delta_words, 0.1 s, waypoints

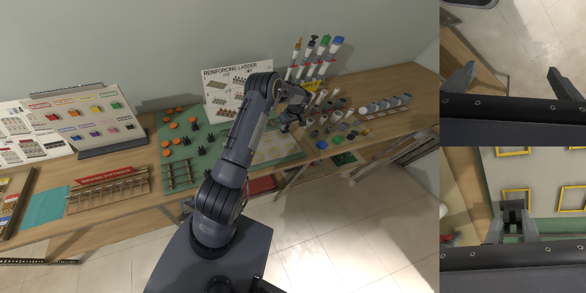R 361 670 608, 6 99 12, -95 10 -28, 24. L -464 481 -263, 0 100 0, -41 0 -91, 110. Base. Head -66 54. Camera 745, 0 81 58, 100 0 0

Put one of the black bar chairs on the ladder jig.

R left 2 down 5 near 2 close 24 L left 1 down 1 tipaway 0 B500500501
